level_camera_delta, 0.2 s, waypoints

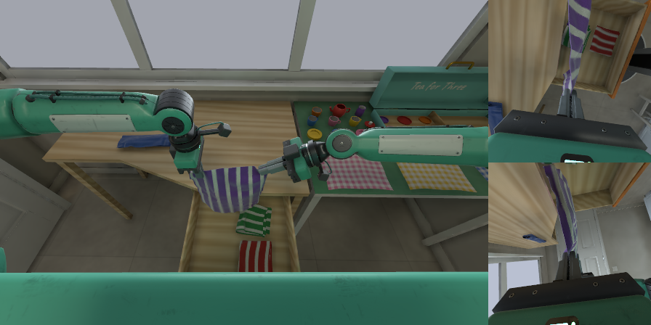R 55 451 324, -86 50 0, 0 0 -100, 2. L -126 453 315, 5 100 -1, 0 -1 -100, 2. Base. Head 0 52. Camera 1401, 0 79 61, 100 0 0

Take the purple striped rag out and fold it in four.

R502510497500500500498 L502510499500500500498
